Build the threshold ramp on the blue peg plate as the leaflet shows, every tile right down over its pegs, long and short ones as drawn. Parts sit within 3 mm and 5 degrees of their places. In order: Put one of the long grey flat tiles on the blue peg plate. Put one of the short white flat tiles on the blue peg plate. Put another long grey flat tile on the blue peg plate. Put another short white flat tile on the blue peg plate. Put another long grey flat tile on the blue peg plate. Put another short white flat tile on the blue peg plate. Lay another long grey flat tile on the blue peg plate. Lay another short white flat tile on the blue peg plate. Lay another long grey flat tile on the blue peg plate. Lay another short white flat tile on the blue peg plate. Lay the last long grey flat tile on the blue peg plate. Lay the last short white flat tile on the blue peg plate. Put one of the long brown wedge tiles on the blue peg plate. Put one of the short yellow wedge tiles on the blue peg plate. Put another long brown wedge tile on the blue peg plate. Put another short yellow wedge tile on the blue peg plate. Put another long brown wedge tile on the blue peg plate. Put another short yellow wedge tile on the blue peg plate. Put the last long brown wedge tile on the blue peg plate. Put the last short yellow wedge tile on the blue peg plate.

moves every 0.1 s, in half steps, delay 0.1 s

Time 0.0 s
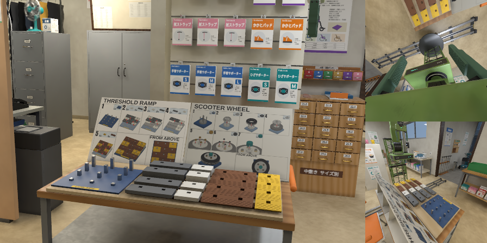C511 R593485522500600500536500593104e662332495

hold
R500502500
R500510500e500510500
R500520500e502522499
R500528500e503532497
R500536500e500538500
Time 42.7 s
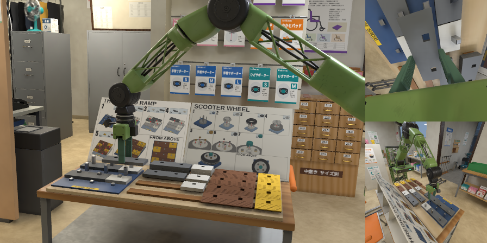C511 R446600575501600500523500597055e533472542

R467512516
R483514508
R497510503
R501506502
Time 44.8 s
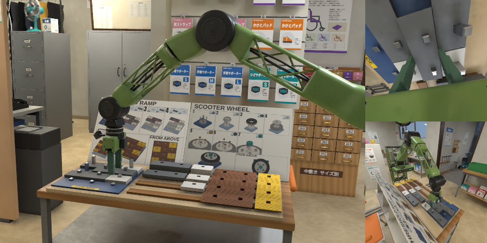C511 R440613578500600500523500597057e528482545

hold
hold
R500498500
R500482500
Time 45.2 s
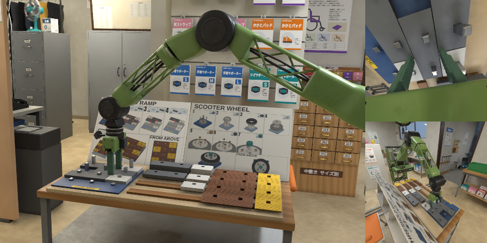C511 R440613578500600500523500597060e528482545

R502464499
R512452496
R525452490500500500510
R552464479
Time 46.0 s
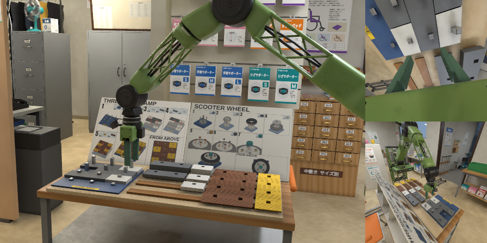C511 R461601569499600500523500597070e541459539

R597500461
R597500461
R597498461
R595498462
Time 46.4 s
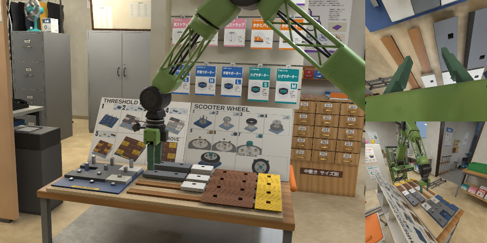C511 R483601560499600500523500597070e550447536

R595500462
R597502461
R595500462
R591504466
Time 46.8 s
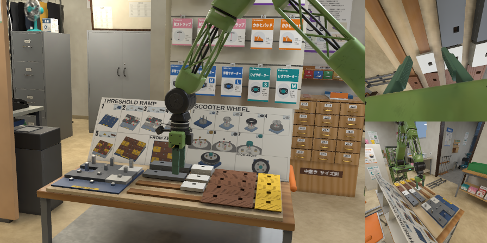C511 R504601552499600500523500597070e559437532

R582514468
R555524476
R528530487
R512528496
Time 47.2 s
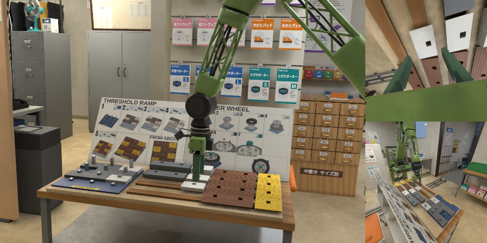C511 R517606547500600500523500597070e560436531

R503516500
R500506500
hold
hold
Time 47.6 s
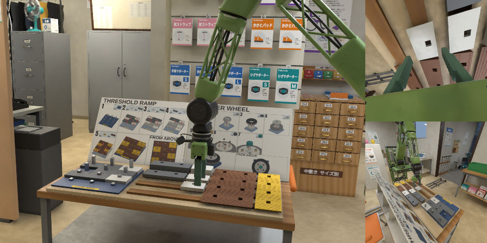C511 R518608547500600500523500597070e558438532

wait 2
R498510501
R498520501
R498524501
R500520500
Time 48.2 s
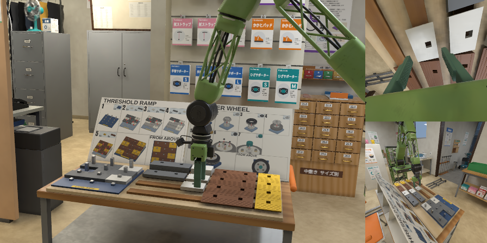C511 R518611547500600500523500597070e556440533

R500514500
R500506500
hold
R500502500500500500460
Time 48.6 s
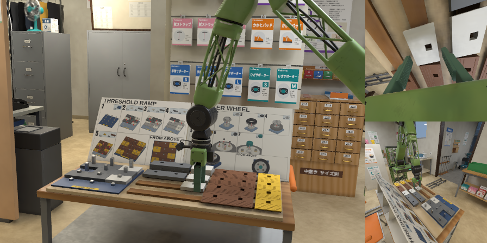C511 R518613547500600500523500597070e555442533

R500502500500500500460
R500500500500500500460
R500498500500500500460
R500500500500500500490
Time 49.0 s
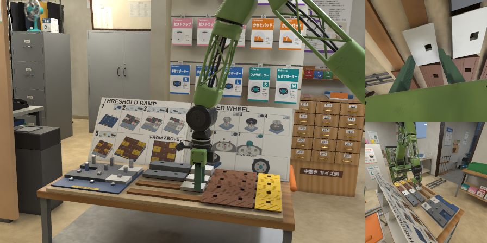C511 R518614547500600500523500597055e555442533

R500500500500500500490
R500496500500500500490
R500478500
R497460503
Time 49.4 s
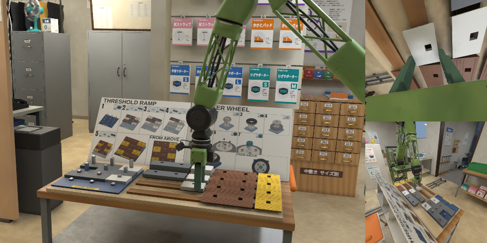C511 R518613547500600500523500597055e556440533

R481446508
R458444515
R432458524
R408478533
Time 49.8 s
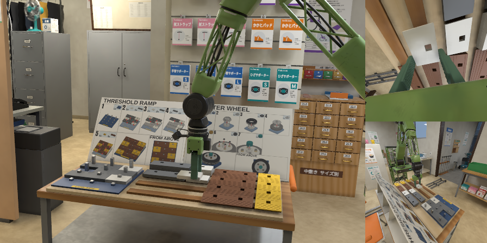C511 R511601549500600500523500597055e560436531

R396496537
R396498537
R396500537
R396502537
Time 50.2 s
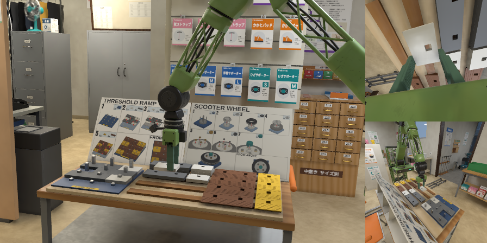C511 R488599557501600500523500597055e552445534

R396502537
R396500537
R396500537
R398502539
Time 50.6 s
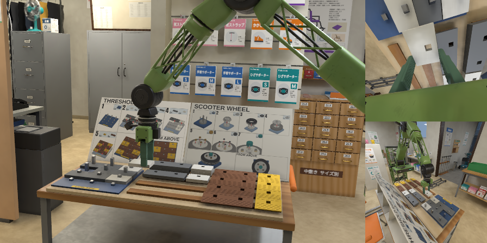C511 R465599566501600500523500597055e542458538

R396502537
R396502537
R396502537
R396502537
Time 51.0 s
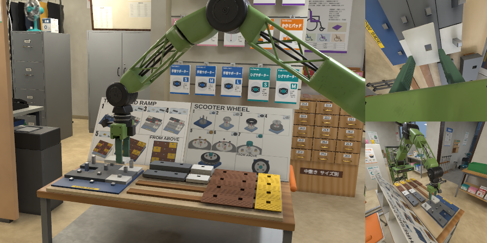C511 R442600574501600500523500597055e531475542

R399502537
R405502535
R423508529
R445512518
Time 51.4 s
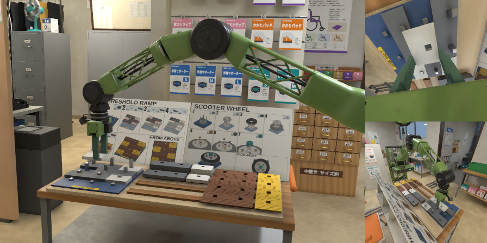C511 R421600582501600500523500597055e521497546

R470514511
R490514503
R498508501
R500502500
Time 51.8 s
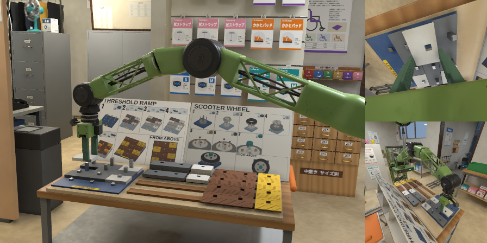C511 R415603584500600500523500597055e518503546

hold
hold
hold
R500506500
R500514500
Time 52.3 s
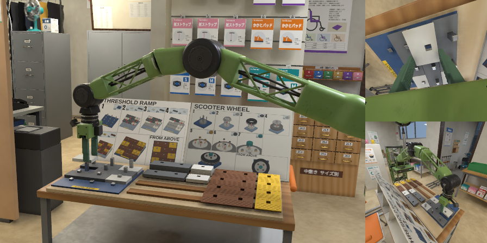C511 R415603584500600500523500597055e518503546

R500516500
R500514500
R499524498
R499534498
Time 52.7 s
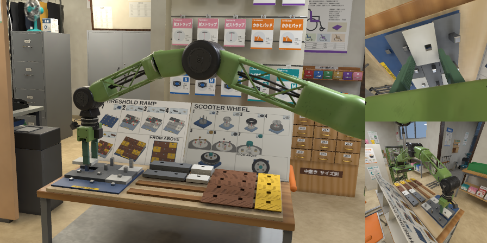C511 R415607584500600500523500597055e518506547

R500532500
R500520500
R500512500
hold
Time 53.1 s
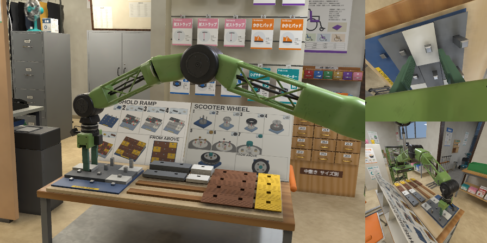C511 R415613584500600500523500597055e517508547

hold
hold
R500500500500500500510
R500500500500500500505
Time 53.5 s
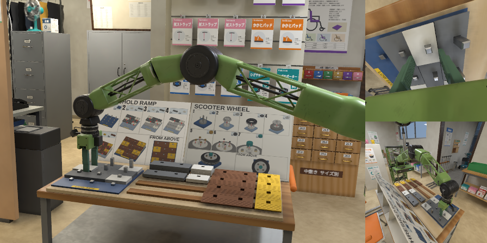C511 R415613584500600500523500597056e517508547

hold
hold
R500496500
R500480500
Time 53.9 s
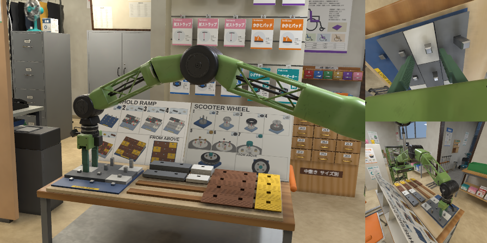C511 R415613584500600500523500597060e517508547

R503460500
R510442502
R522438505499500498510
R553454509
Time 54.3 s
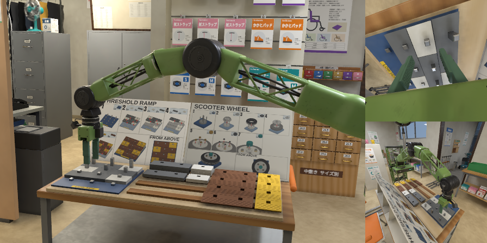C511 R418601584500600500523500597062e520500547

R582476513
R602488515
R608496516500500500500
R609498518
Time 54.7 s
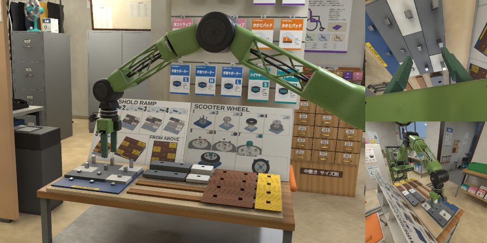C511 R439598588500600500523500597070e532478549

R609498518
R609498518
R609500518
R609500518
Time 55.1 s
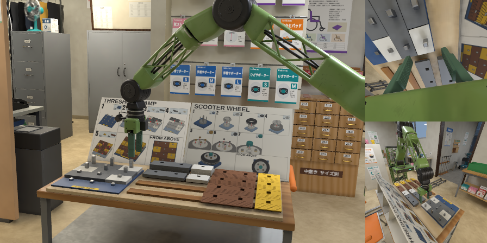C511 R463598591500600500523500597070e544462552

R606500517
R605502519
R598510516
R570524510
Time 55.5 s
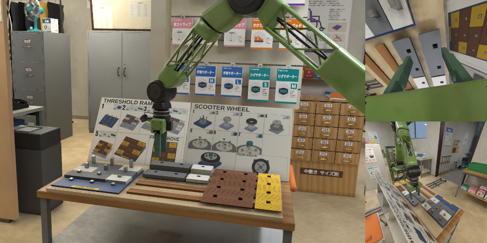C511 R486599595500600500523500597070e555452556

R538532506
R517528502
R504516502500500500500
R500506500
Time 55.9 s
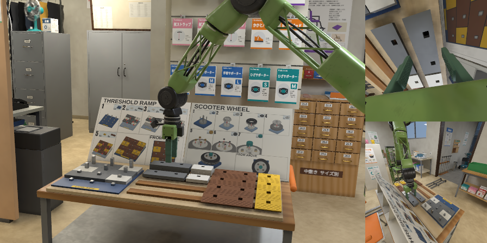C511 R492605596500600500523500597070e556453559

R499504498
hold
hold
hold
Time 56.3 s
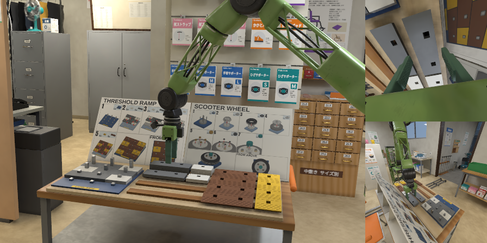C511 R492605596500600500523500597070e555453559

hold
R500508500
R501518502
R500524503
R500524500
R500516500
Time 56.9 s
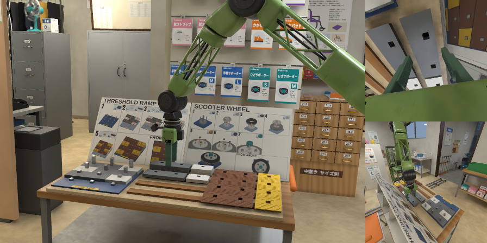C511 R492609596500600500523500597070e554456560

R500506500
hold
R500500500500500500460
R500500500500500500460
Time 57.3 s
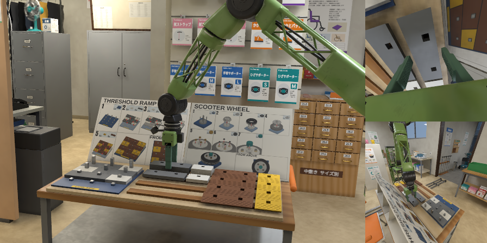C511 R492611596500600500523500597070e553456560

R500500500500500500460
R500500500500500500460
R500500500500498500490
R500500500500500500490
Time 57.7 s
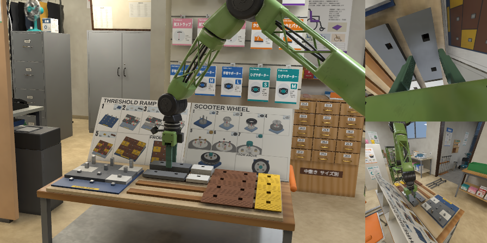C511 R492611596500600500523500597055e553456560

R500490500500500500490
R500476500
R492458499
R478446498
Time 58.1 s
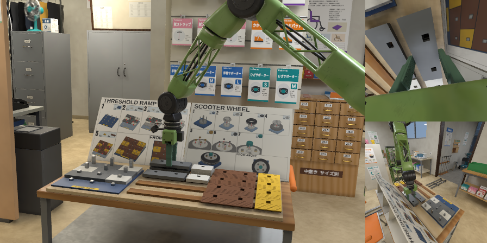C511 R492607596500600500523500597055e555453559

R455448495
R431462494
R413480493
R405492494
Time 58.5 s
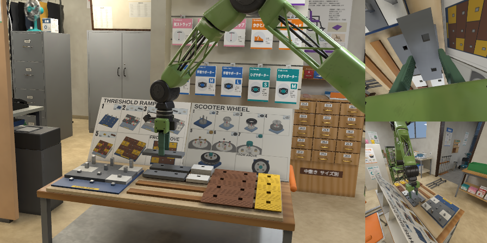C511 R480597595500600500523500597055e551455555

R403500491
R401502492
R404500492
R410500493
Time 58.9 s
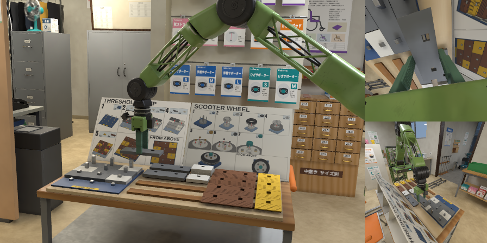C511 R458597593501600500523500597055e541467553

R425504493
R449512494
R473514498
R490512500
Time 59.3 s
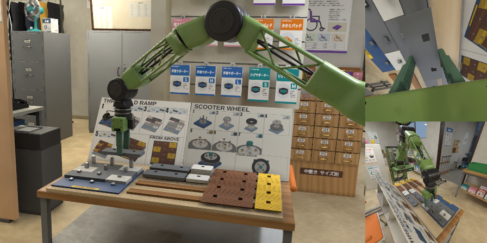C511 R444598592500600500523500597055e534476552

R500508500
hold
hold
hold
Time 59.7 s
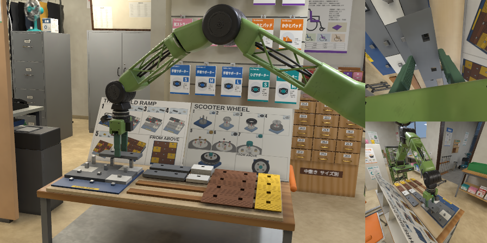C511 R443600592500600500523500597055e534477552

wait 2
R500506500
R500512500502502499500
R498516501
R500514500
